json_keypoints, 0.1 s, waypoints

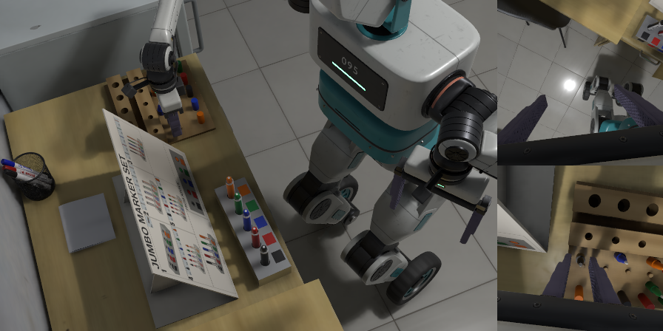R 410 -343 40, 0 0 -100, -30 -95 0, 32. L 249 330 306, 0 0 -100, 33 -94 0, 128. Base. Camera 820 625 1398, -30 -46 -84, -79 61 -6
{"right": {"points": [409.7, -342.7, 159.5, 417.4, -318.1, 39.4, 401.7, -368.1, 39.6]}, "left": {"points": [248.4, 330.6, 425.7, 273.2, 260.4, 306.0, 224.2, 400.0, 305.4]}, "base": [0.0, 0.0, 0.000]}

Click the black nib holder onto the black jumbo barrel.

{"right": {"points": [409.7, -343.0, 159.1, 412.6, -333.9, 39.0, 406.7, -353.0, 39.1]}, "left": {"points": [248.8, 329.9, 426.0, 273.6, 259.7, 306.3, 224.6, 399.4, 305.7]}, "base": [0.0, 0.1, 0.000]}
